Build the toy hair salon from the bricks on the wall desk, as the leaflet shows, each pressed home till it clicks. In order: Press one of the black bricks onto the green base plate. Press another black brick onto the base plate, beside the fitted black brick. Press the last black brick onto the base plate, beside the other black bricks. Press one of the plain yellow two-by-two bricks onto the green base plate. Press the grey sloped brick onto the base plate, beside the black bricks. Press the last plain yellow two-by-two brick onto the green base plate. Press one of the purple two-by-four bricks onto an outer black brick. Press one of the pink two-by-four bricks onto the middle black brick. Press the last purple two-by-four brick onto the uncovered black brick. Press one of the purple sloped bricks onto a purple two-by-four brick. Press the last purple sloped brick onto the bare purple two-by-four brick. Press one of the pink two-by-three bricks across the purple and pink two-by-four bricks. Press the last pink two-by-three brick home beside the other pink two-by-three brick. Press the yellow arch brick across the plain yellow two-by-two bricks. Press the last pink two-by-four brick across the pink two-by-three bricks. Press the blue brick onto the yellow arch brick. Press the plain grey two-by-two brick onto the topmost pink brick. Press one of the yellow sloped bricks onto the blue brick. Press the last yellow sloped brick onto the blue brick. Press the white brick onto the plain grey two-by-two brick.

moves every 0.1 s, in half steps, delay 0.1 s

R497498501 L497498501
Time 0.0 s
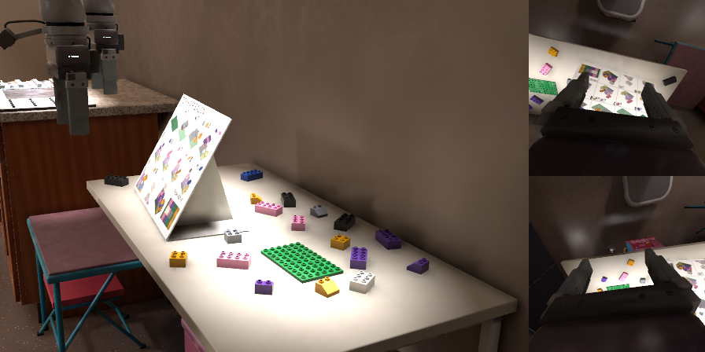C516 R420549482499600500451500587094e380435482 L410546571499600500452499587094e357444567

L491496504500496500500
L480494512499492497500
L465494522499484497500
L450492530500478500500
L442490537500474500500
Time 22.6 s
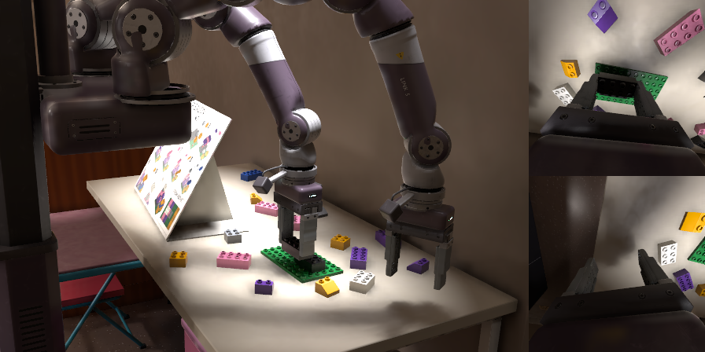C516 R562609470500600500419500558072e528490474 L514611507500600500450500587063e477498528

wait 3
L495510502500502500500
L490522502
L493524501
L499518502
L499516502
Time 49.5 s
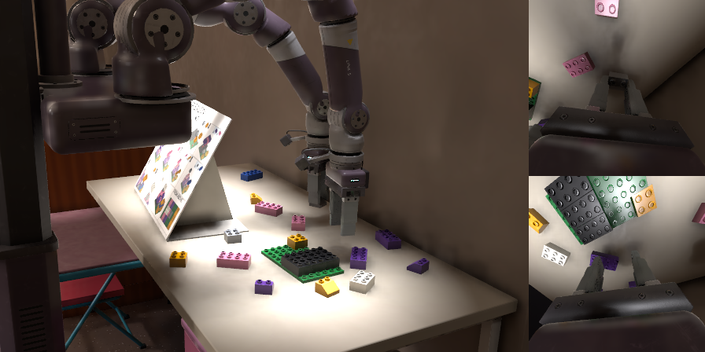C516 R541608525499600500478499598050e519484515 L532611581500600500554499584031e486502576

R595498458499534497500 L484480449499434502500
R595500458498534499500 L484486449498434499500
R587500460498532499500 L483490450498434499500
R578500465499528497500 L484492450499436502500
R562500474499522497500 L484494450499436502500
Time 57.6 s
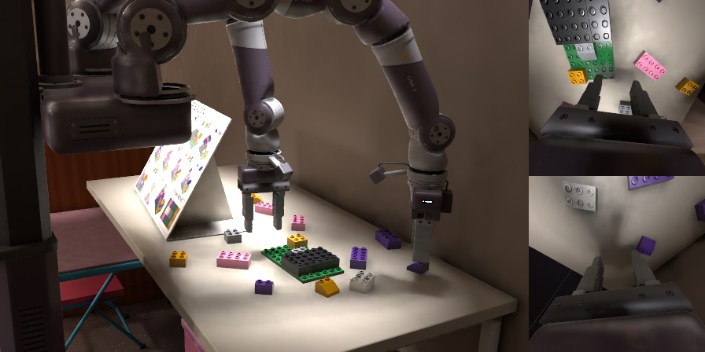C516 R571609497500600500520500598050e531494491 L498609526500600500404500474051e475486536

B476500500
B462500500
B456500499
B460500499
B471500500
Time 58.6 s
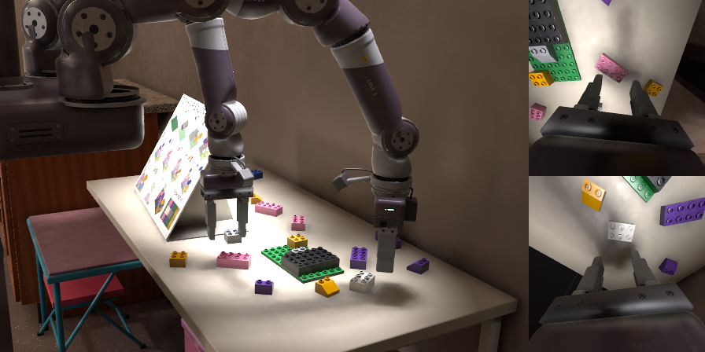C516 R553609487499600500520500598050e512495481 L481609516500600500404500474051e456486526

hold
hold
hold
hold
hold
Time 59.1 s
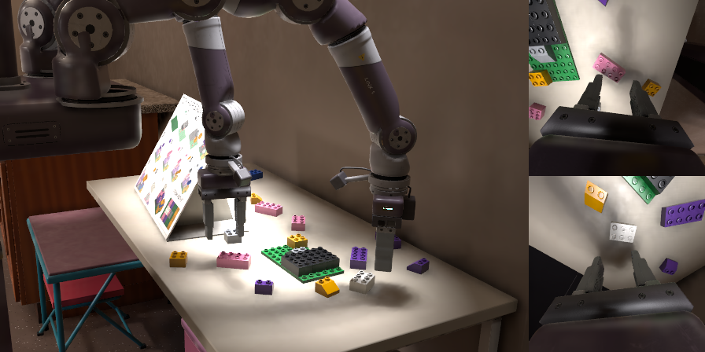C516 R552609486500600500520500598050e512494481 L480609515500600500403500474051e456486526

L473502499500508500500
L447504497500516500500
L422506497501524498500
L406510497500528500500
L415510498500526500500
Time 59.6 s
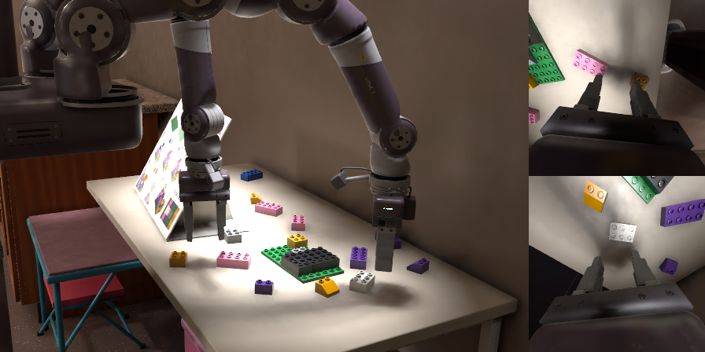C516 R552609486500600500520500598050e512494481 L467610515500600500401500487051e453485523

L439506499500520500500
L468506501
L488506501
L497504501500500500500
Re502502501 Le494502503
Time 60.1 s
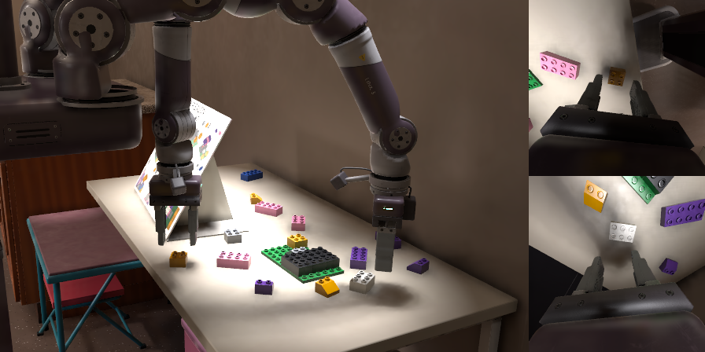C516 R552609486500600500520500598050e512494481 L456612515500600500400500499051e449485519

hold
hold
hold
hold
L499510502500502500500
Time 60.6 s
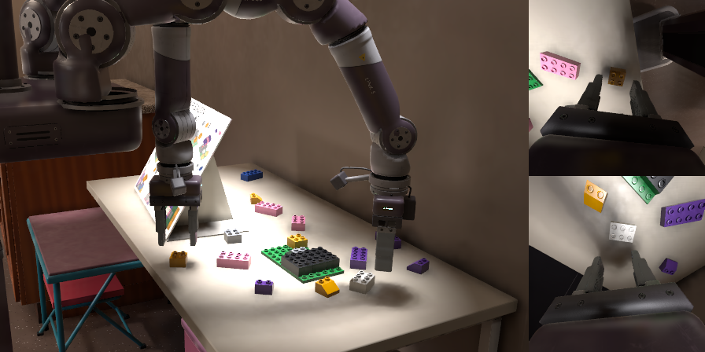C516 R552609486500600500520500598050e512494481 L456612515500600500400500499051e449485519

L498522504500504500500
Re498502499 L496528503e515528492
L497528501
L497524501
L497520501
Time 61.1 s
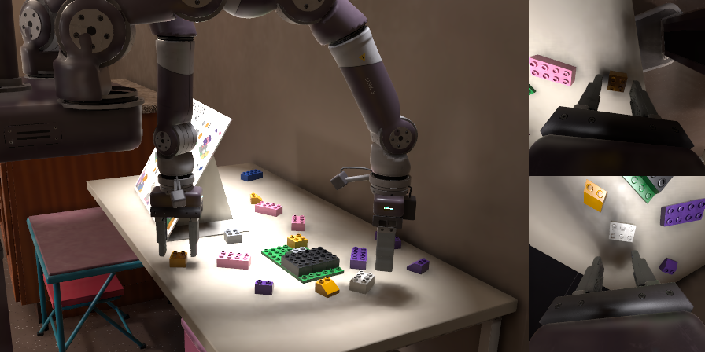C516 R552609486500600500520500598050e512494481 L456619515500600500400500501051e451491518

hold
hold
L497498501
L497500501500500500460
L497498501500500500460
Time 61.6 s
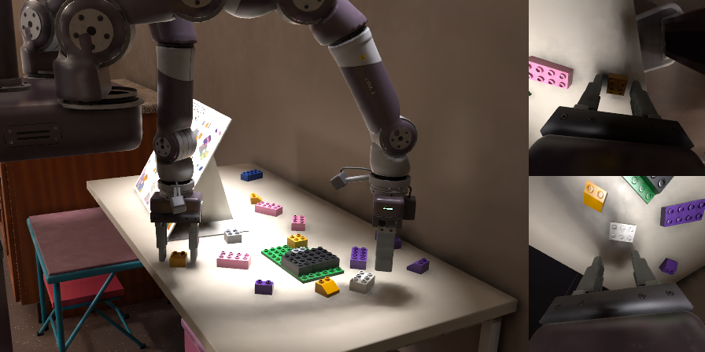C516 R552609486500600500520500598050e512494481 L456621515500600500400500501051e452494518

L499498502500500500460
L497498501500500500490
L497498501500500500490
L497498501500500500490
hold
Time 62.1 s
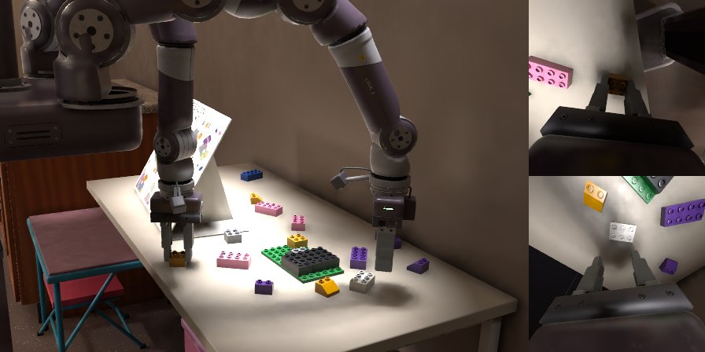C516 R552609486500600500520500598050e512495481 L456621515500600500400500501031e452494518

hold
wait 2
L498488499499500497500
L500476500
L508472498500492500500
L521472495500484500500
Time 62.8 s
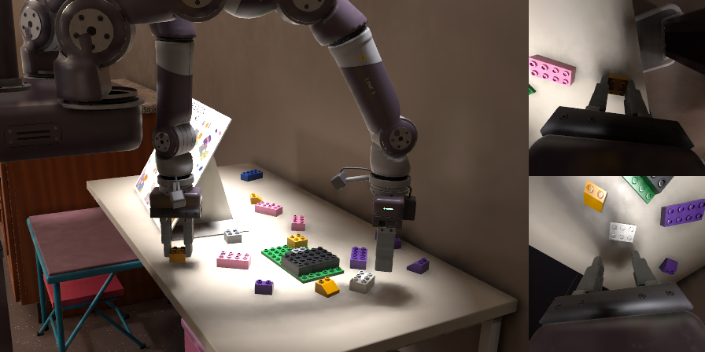C516 R552609486500600500520500598050e512494481 L457618515501600500400501500031e451491518

L530474491500478500500
L539476487500472500500
L541478488500470500500
L540478489500472500500
L532480490500476500500
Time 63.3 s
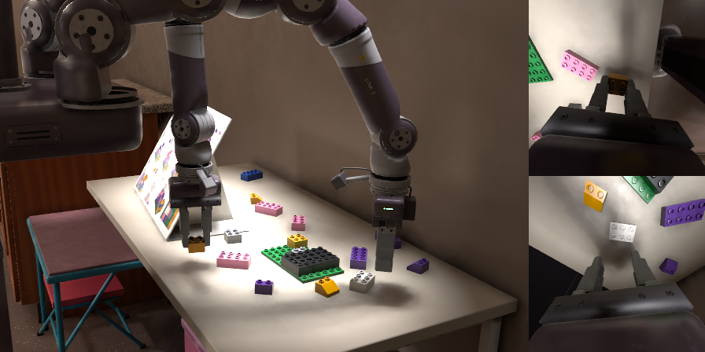C516 R552609486500600500520500598050e512495481 L467611512500600500403500476031e452486520

L525484491500482500500
L514492496501490498500
L503496499
hold
hold
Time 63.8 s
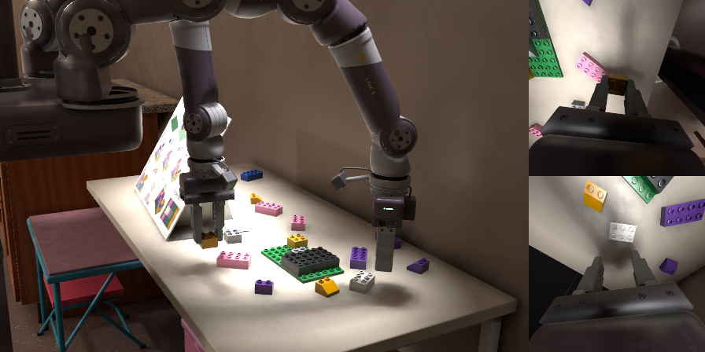C516 R552609486500600500520500598050e512494481 L472609510501600500406501465031e453485520

B501500500
B509500500
B522500500
L503500504499500502500 B535501500
B542501500
L506502506 B539501500
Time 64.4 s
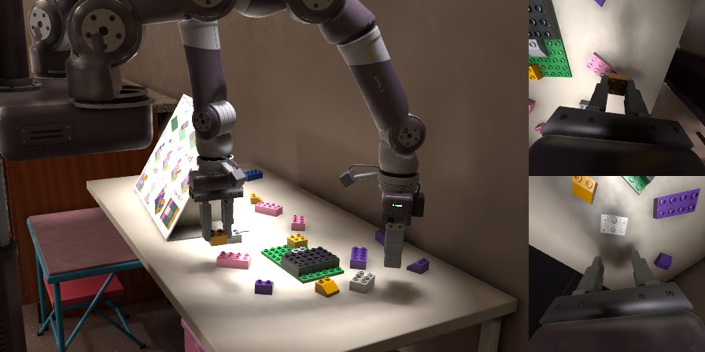C516 R559608490500600500520499598050e519495485 L478608514501600501406501465031e460485525

B529500500
B513500500
hold
hold
hold
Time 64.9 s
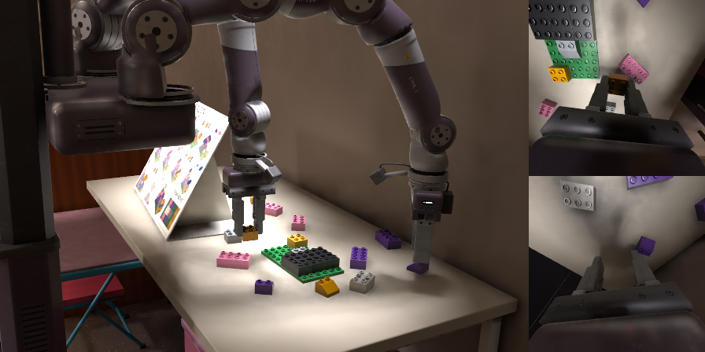C516 R571609497499600500520500598050e530494491 L490609521500600500406500465031e471484530

hold
hold
hold
hold
hold
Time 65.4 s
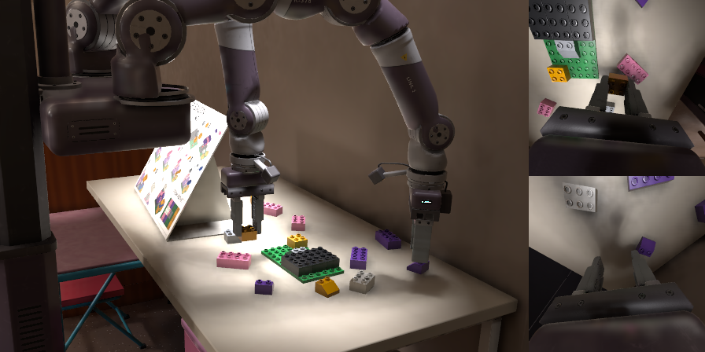C516 R571609497500600500520500598050e530495491 L490609521500600500406500465031e471485531

L497486501
R499498502 L503478504500498500500
L518482512500492500500
L536496522500486500500
L546516529500484500500
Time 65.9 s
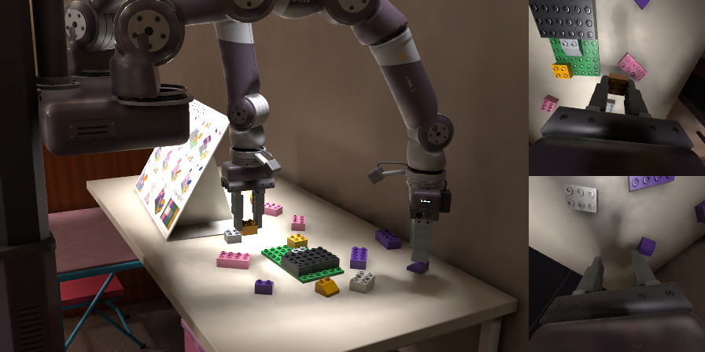C516 R570609497500600500520500598050e530495491 L492606522500600500407500463031e471482532

L546530529501482498500
L534536521499486497500
L520536513499492497500
L508524506
L502510501
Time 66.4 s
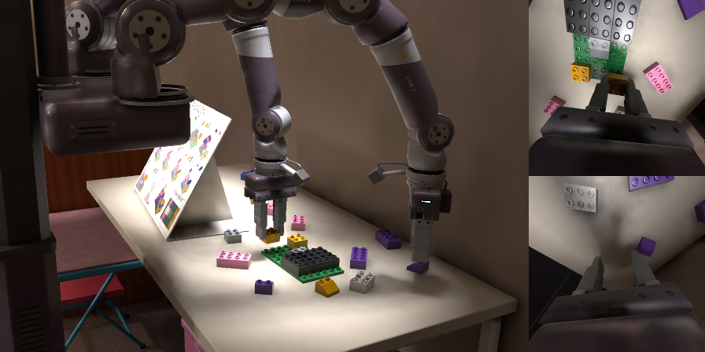C516 R571609497500600500520500598050e530494491 L502614528500600500413500451031e477491537

hold
L497500501
hold
hold
R497498501
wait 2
L497508501
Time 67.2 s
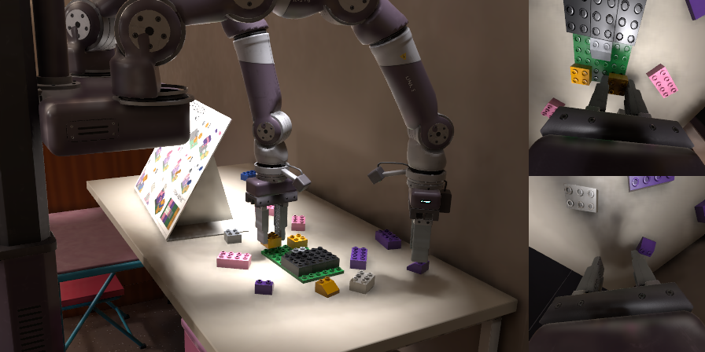C516 R571609497500600500520500598050e530495491 L503615528500600500413500451031e478493538

L499516502501498503500
L499514502
L497508501500500500500
L497504501
L497504501
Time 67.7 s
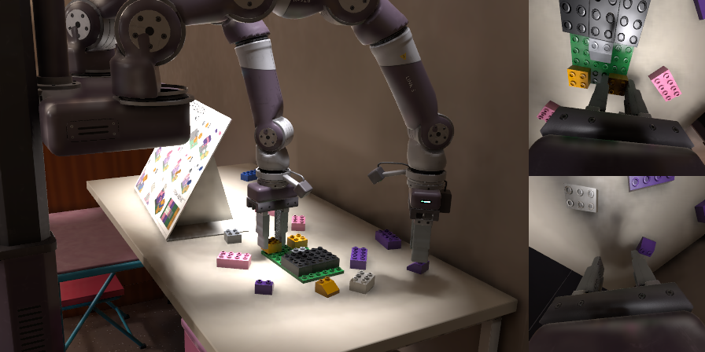C516 R571609497500600500520500598050e530495491 L503619528499600500413499450031e478496537

hold
hold
L497508501
L497516501
L497518501
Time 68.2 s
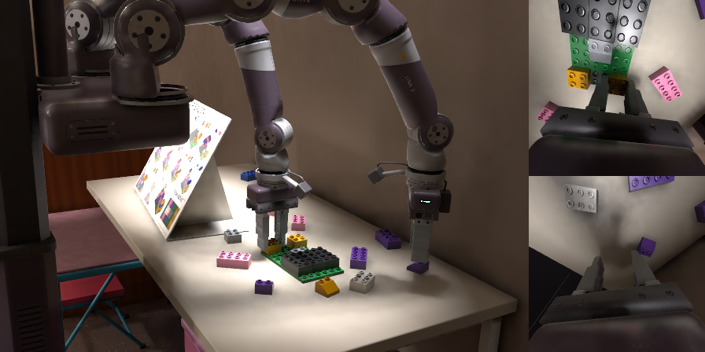C516 R570609497500600500520500598050e530495491 L503619528499600500413500451031e478497537

L497518501
hold
hold
hold
hold
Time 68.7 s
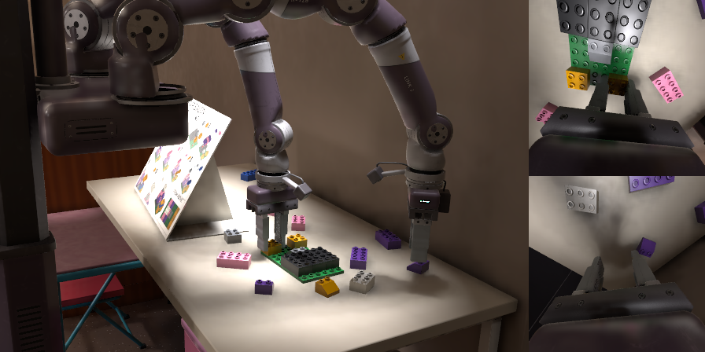C516 R570609497500600500520500598050e530495491 L503620528499600500413500451031e479498537

hold
L497508501
L497500501500500500510
L497498501
hold
L496496500
L496492500
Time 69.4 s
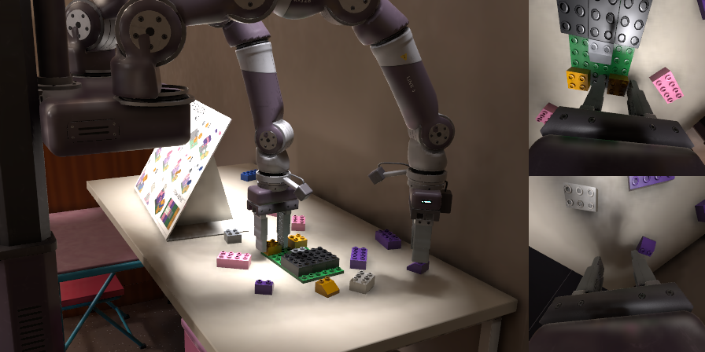C516 R571609497500600500520500598050e530495491 L503620528499600500413499451041e478497537

L497474501
L501456503499502497540
L506456514499506497540
L513466532500514500540
L521476550502522501514
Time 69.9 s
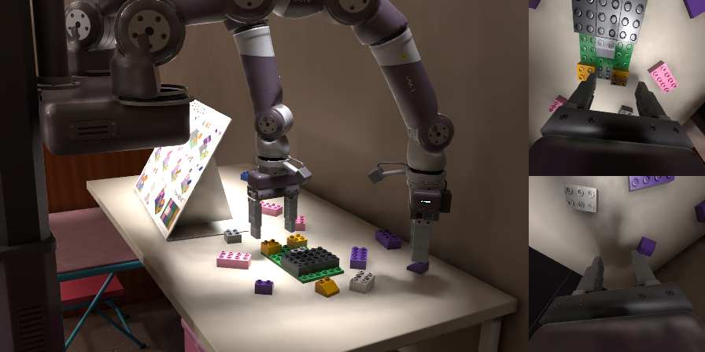C516 R570609497500600500520500598050e530494491 L504611530501600500411500454081e477490539

L525482563502528501500
L527488573500534500500
R494498503500500500533 L523492580500538500500
R483500516 L516498581501538498500
R467500532 L509500580501538498500
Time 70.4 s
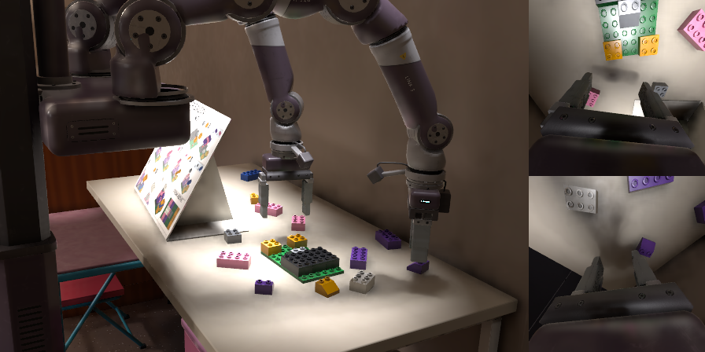C516 R570609498500600500520500598068e530494492 L511608548500600499402500482084e480487552

R449500550499500497500 L502502581502538501500
R431502565 L497502582502538501500
R428504571 L491502581501538498500
R429504569 L484504580501538498500
R440502557 L477504581503538499500
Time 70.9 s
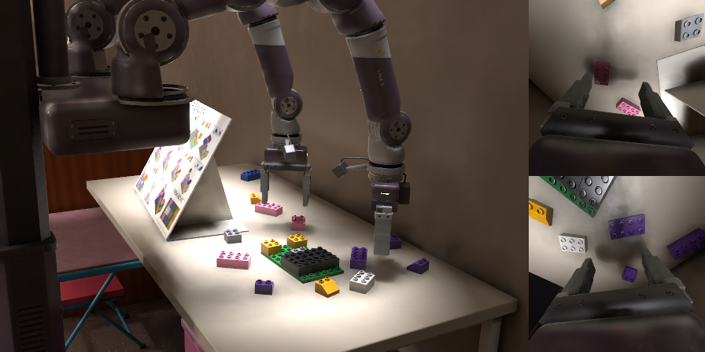C516 R554610513501600499520500598083e526490502 L511609570500600499402500518084e481488568

R456502540 L471504580503538499500
R476504519 L468504573502534501500
R490504506 L467506566502532501500
R497502501 L472504553503526499500
L477502535502518501500
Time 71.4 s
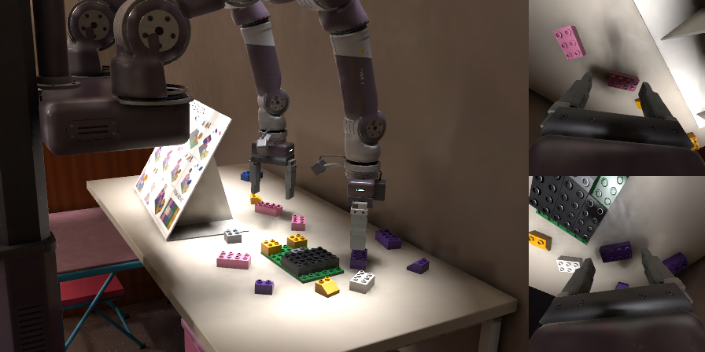C516 R547611520501600500520500598083e522489510 L504610589500600499412500547084e479488583

L486504518
L494504506500502500500
L497502501
L498500499
hold
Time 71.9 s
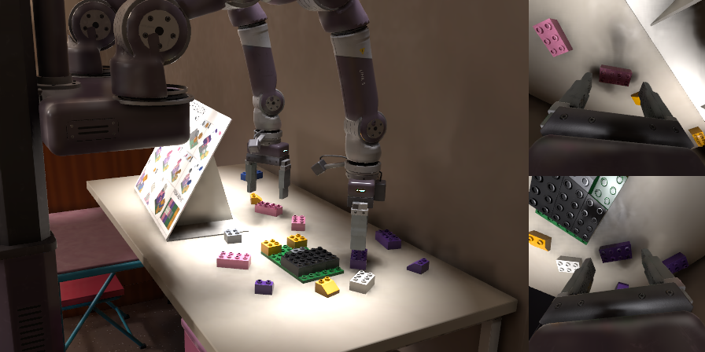C516 R547611520501600500520500598083e522489510 L501612594500600500416500554084e478489587

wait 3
R498498499
R499500497
L498498499
R498498499
hold
hold
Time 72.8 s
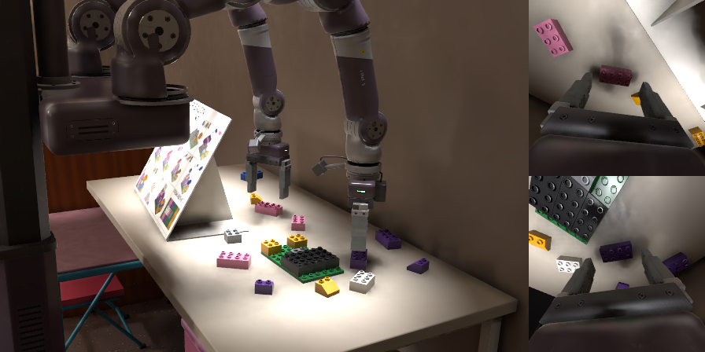C516 R547612520501600500520500598083e523489510 L502612594500600500416500554084e478489587

R501510498
R502524496502498501500
R502530496
R498530499500500500500
R497526501
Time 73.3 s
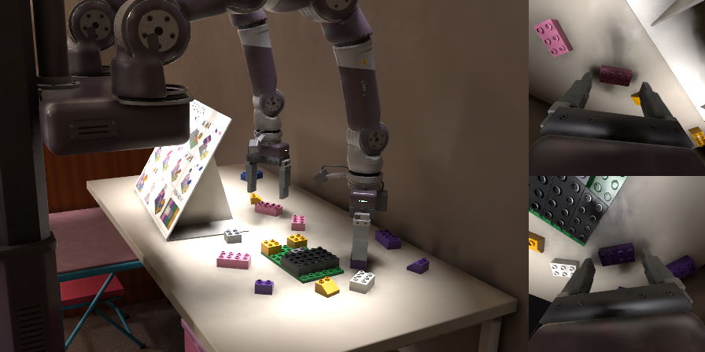C516 R548617519500600500519500598083e524494509 L502612594500600500416500554084e478489587

R497518501
R498510499
hold
hold
R497498501500500500460
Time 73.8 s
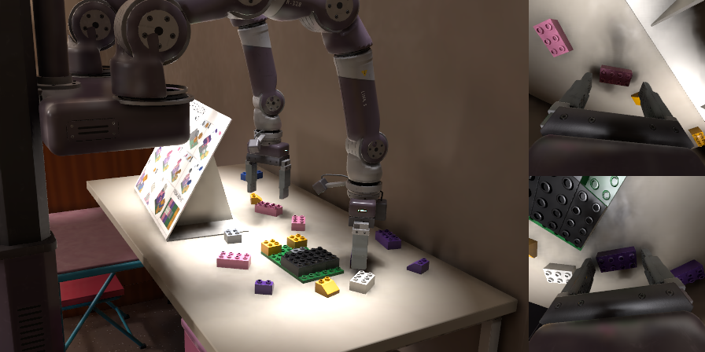C516 R548621519500600500520500598083e525498510 L502612594500600500416500554084e478489587

R497498501500500500460
R498498499500500500460
R498498499500500500490
R498498499500500500490
R497498501501500498490
hold
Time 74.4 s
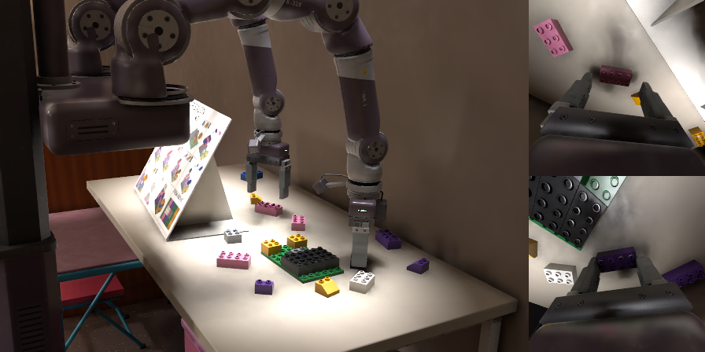C516 R548621519500600500520500598062e525498510 L502612594500600500416500554084e478489587

R498498499500500500500
R498498499
hold
hold
R498484499
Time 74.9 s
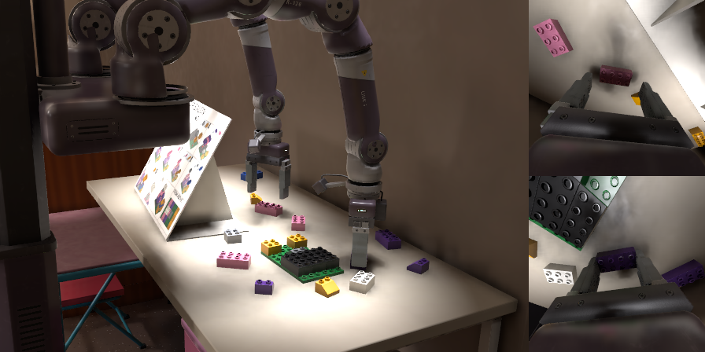C516 R548621519500600500520500598062e525498510 L502612594500600500416500554084e478489587

R497472501
R491466500500492500500
R484462496498484499500
R474462493498476499500
R467466494499468502500
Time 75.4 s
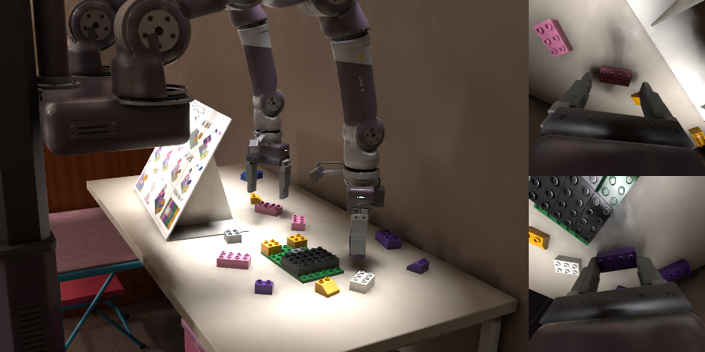C516 R545613519501600500511500599062e523491509 L502612594500600500416500554084e478489587

R465476493499464502500
R465486493500464500500
R465492493500466500500
R464496492499466502500
R465500493500464500500
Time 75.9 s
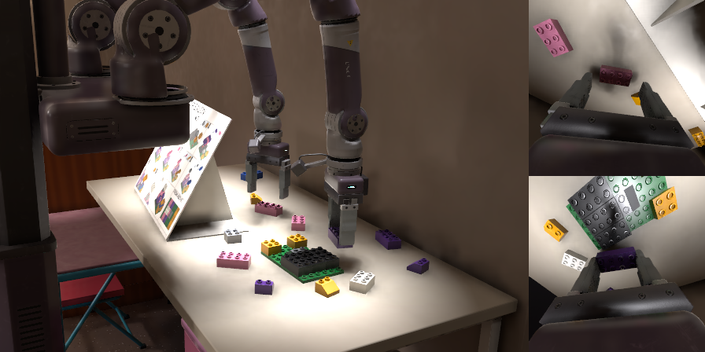C516 R536609517500600500478500598062e520484509 L502612594500600500416500554084e478489587

R464504492500466500500
R472504494500472500500
R478504495500478500500
R484504496500486500500
R490502497500492500500
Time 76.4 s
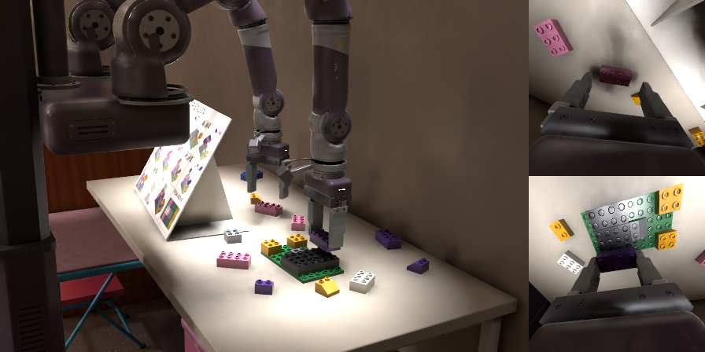C516 R529610515500600500453500588062e518483510 L501612594500600500416500554084e478489587

R496502500
R498504499
R498502499
hold
hold
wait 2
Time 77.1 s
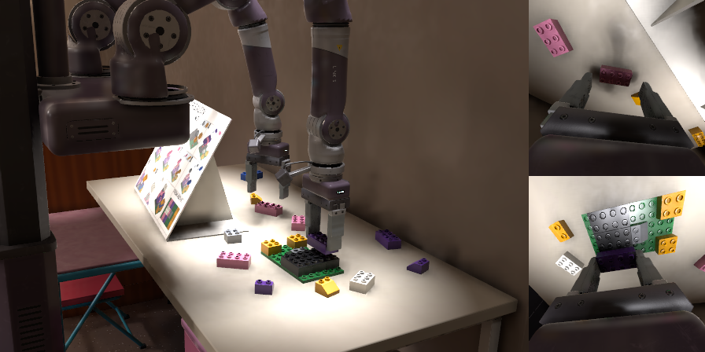C516 R528611515500600500451500587062e519484510 L501612594500600500416500554084e478489587

hold
R502506501500498500500 L499512497
R504514502500496500500 L502526496
R502512501 L502530496
R499508502 L499530497
R497504501 L498526499
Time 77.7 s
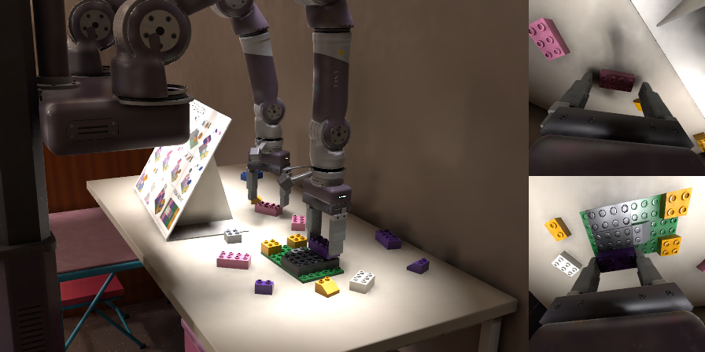C516 R529614515500600500449500586062e519487510 L502617593500600500416500554084e479493586

L497520501
R498504499
hold
L498498499
hold
L498500499500500500460
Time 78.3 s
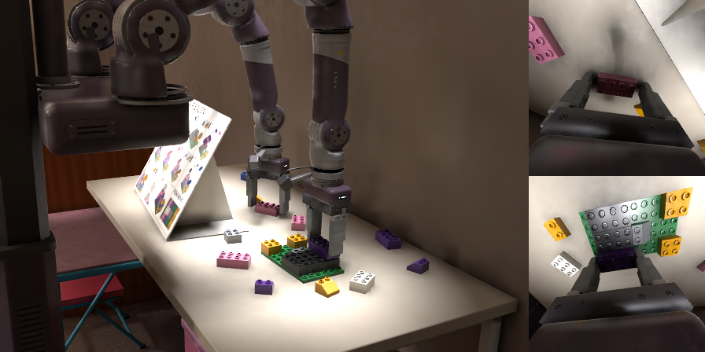C516 R529614515500600500449500586062e520487511 L502621593500600500416500554084e480497587

R498510499 L500498500500500500460
R498516499 L500498500501500498460
R498520499 L500498500501500498490
R498524499 L500500500500500500490
L500498500500500500490
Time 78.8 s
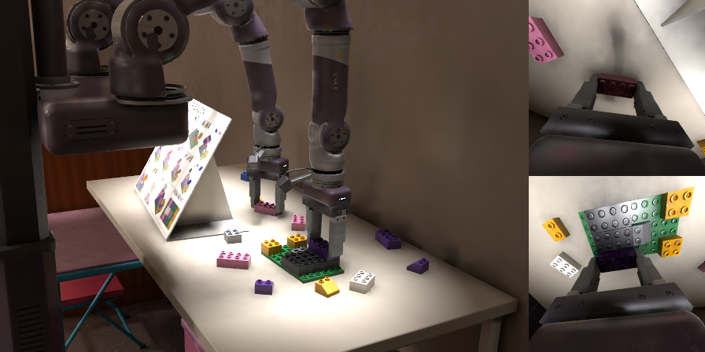C516 R529615515500600500449500586063e520488511 L502621593501600500416501554063e480497587

hold
hold
hold
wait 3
L503500499
L504500500
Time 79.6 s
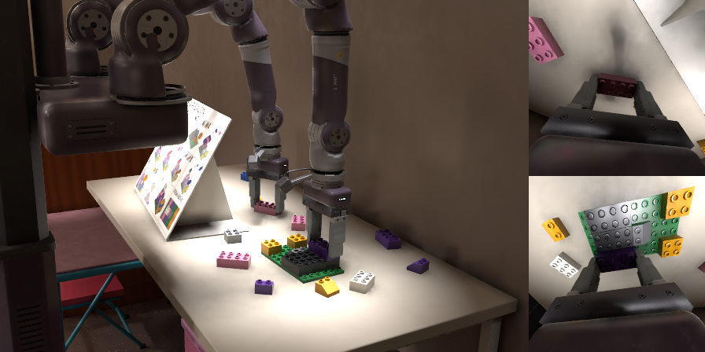C516 R529615515500600500450500586062e520488511 L502621593501600500416501554063e480497587

hold
hold
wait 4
R496510498
R496500498500500500510
R496498498 L501498498
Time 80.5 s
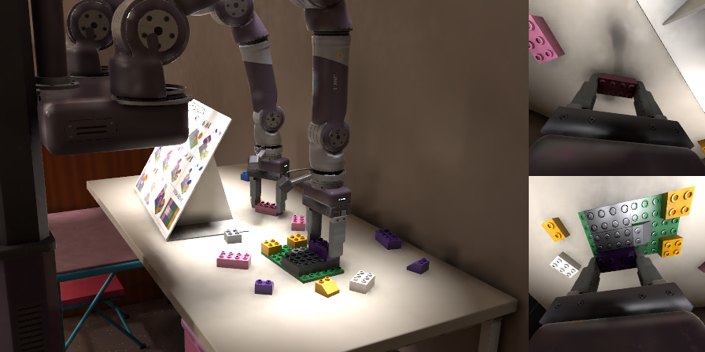C516 R529615515500600500450500586062e520488511 L502621593500600500416500554063e480498587

hold
hold
R496494500 L496496500
R497476501 L497486501
R500456500 L499472497
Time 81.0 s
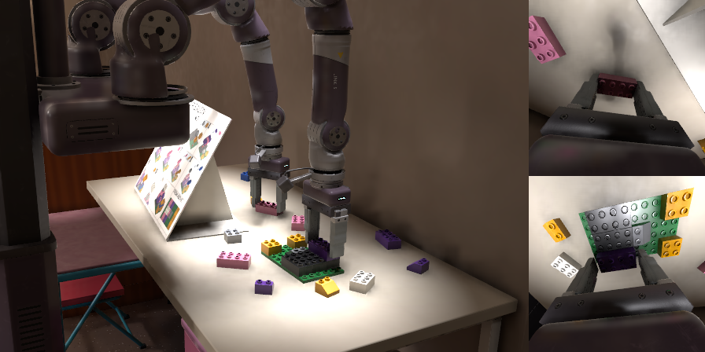C516 R529614515500600500450500586072e519488511 L502620593501600500416500554063e480497587

R514458494500502500500 L502464479501500503500
R533468486500506500500 L508458455
R553480476500510500500 L515458429
R570488471500512500500 L519460410
R581494466500512500500 L520468404498504499500
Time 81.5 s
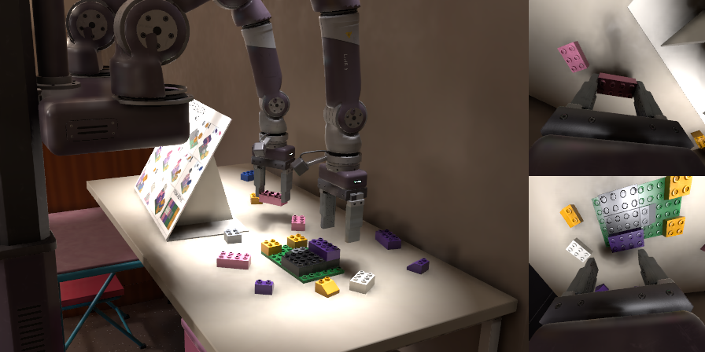C516 R536605513500600500453500588072e519480506 L504611584500600501416499554063e480488579

R587498465500514500500 L521474402498508499500
R587504465500514500500 L518480407497518501500
R587506465498514499500 L515484413497528501500
R589506466498516499500 L516486415498534499500
R587508465499516497500 L517488416498536499500
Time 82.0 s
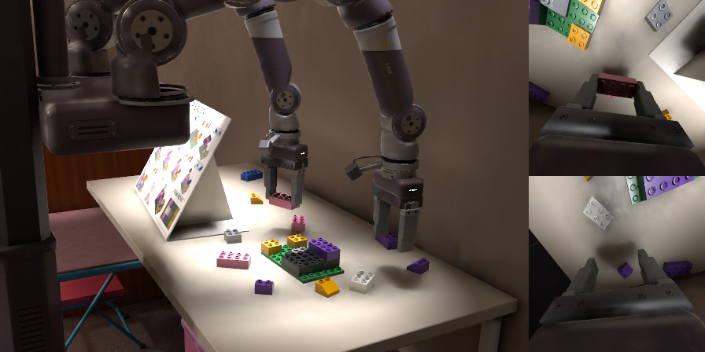C516 R562606502499600500466499594072e526487496 L510604557500600501426499567063e480484561

R582508465499514497500 L516490415499536502500
R572508471499512497500 L517492416500532500500
R559508479499510497500 L517494414498526499500
R542506486499506497500 L517496409498518499500
R520502492499504497500 L518500407498510499500
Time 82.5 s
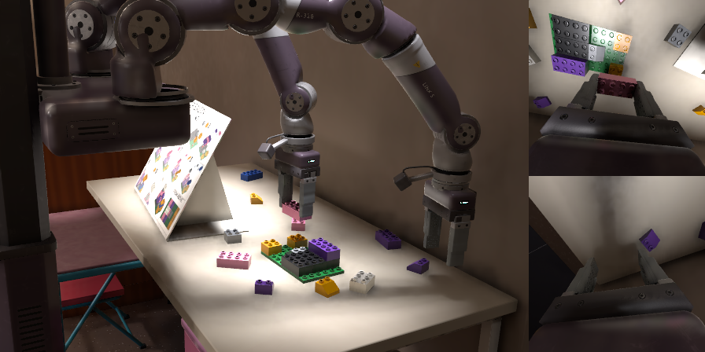C516 R582608494500600500477500597072e532502490 L516602533500600501448499585063e479486545

L518504407
R497496501500500500500 L516510420
L512514439
L506514463
L501514480
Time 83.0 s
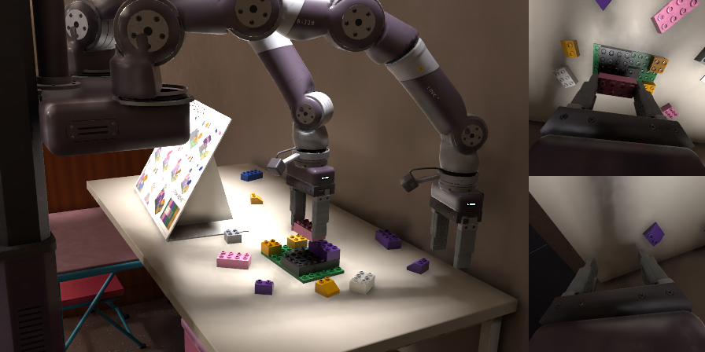C516 R584609494500600500478500598072e532504489 L521605512500600501451499587063e478495533

L500510491
L498508499
R497498501
hold
hold
